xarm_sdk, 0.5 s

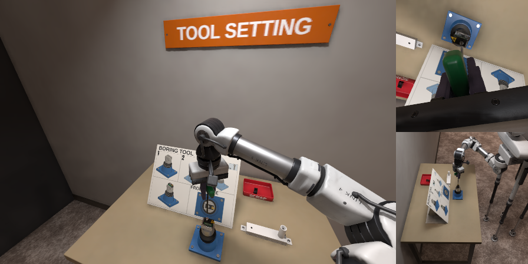R 627 -8 254, 0 0 -100, -31 95 0, 17. Base. Camera 262 5 640, 91 5 -41, 5 -100 0
arm.set_servo_cartesian([626.9, -8.0, 254.1, -179.8, 0.2, -161.6])
arm.set_gripper_position(134)
base.move(0.0, 0.0, 0.0)

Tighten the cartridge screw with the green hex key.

arm.set_servo_cartesian([626.5, -8.9, 243.1, -179.8, 0.2, -161.7])
arm.set_gripper_position(0)
